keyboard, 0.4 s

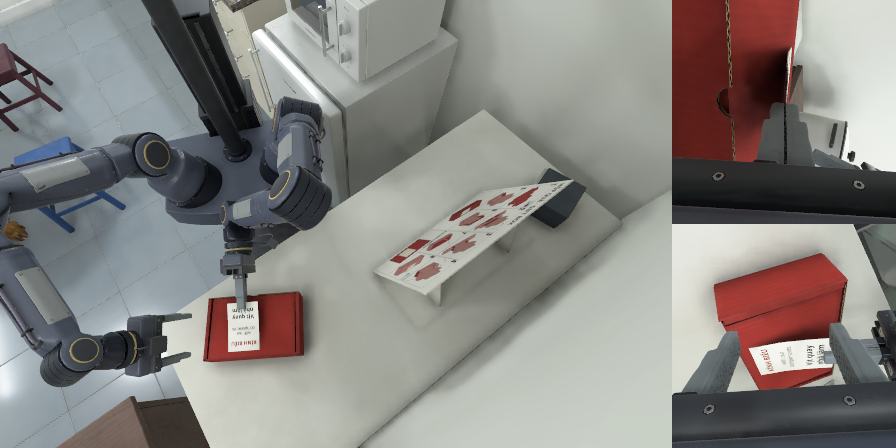R -394 780 83, 39 88 26, -2 -28 96, 75. L -283 821 162, 6 31 -95, 2 -95 -31, 0. Base. Camera 920, -6 91 41, 100 6 0

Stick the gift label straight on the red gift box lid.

L> f5 w2 q1 z13
